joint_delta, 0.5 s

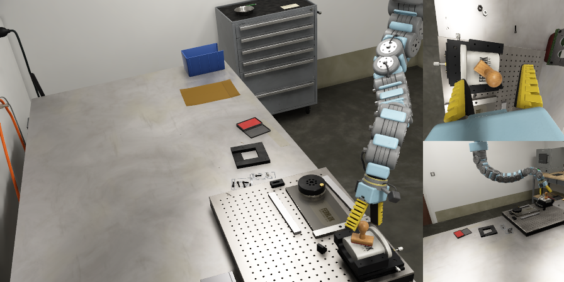R joints -51 20 -18 13 -28 -31 119, 352 715 146, 23 32 -92, 67 63 39, 92. Torso joints 426. Base. Camera 525 1794 1126, 18 -83 -52, -98 -14 -12

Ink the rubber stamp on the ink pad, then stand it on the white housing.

R474468458558359476414500 T504 B500500500
